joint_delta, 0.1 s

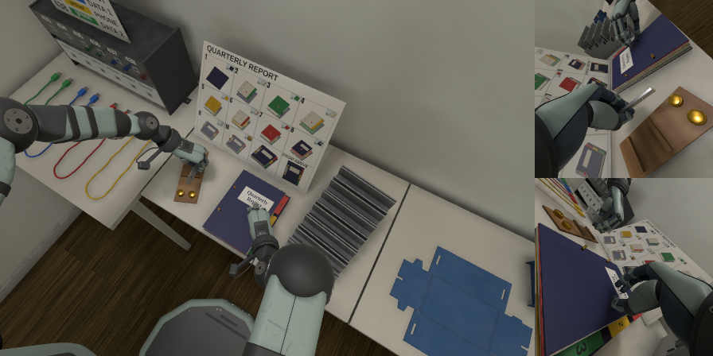R joints 88 -10 0 89 -46 52 -52, 497 12 43, 35 30 -89, 69 56 46, 15, tips 13 27 103, 20 55 106, 5 55 105, -8 33 56. L joints 95 29 17 68 -19 -29 -86, 545 232 60, -1 0 -100, -36 93 1, 0, tips 12 -40 102, 19 -44 105, 4 -41 103, -9 -34 49. Torso joints 783. Base. Camera 306 -150 841, 36 22 -91, 48 -88 -2

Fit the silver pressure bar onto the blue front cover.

R484501496485506496500532t496468501i500500500m500500500r500500500 L484518507473499498518501t503485492i498509496m500506496r500500499 B500500500
